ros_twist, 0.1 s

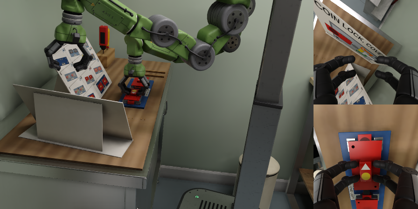R 451 145 37, -1 1 -100, 98 20 -1, 31, tips 18 -24 130, 18 23 130, -18 23 130, -18 -23 130. L 522 559 265, 11 9 -99, 75 65 14, 45, tips 18 31 131, 18 -30 131, -18 -30 131, -18 29 130. Base. Camera -54 1448 621, 26 -87 -41, -95 -32 6

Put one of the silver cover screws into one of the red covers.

right_twist: {linear: {x: 0.000, y: 0.000, z: 0.026}, angular: {x: 0.00, y: 0.00, z: 0.00}}
right_gripper: {position: 0.032}
right_thumb: {thumb_x: 0.000, thumb_y: 0.000, thumb_z: 0.000}
right_index: {index_x: 0.000, index_y: 0.000, index_z: 0.000}
right_middle: {middle_x: 0.000, middle_y: 0.000, middle_z: 0.000}
right_ring: {ring_x: 0.000, ring_y: 0.000, ring_z: 0.000}
left_twist: {linear: {x: 0.000, y: 0.000, z: 0.000}, angular: {x: 0.00, y: 0.00, z: 0.00}}
left_gripper: {position: 0.045}
left_thumb: {thumb_x: 0.000, thumb_y: 0.000, thumb_z: 0.000}
left_index: {index_x: 0.000, index_y: 0.000, index_z: 0.000}
left_middle: {middle_x: 0.000, middle_y: 0.000, middle_z: 0.000}
left_ring: {ring_x: 0.000, ring_y: 0.000, ring_z: 0.000}
cmd_vel: {linear: {x: 0.000, y: 0.000}, angular: {z: 0.00}}
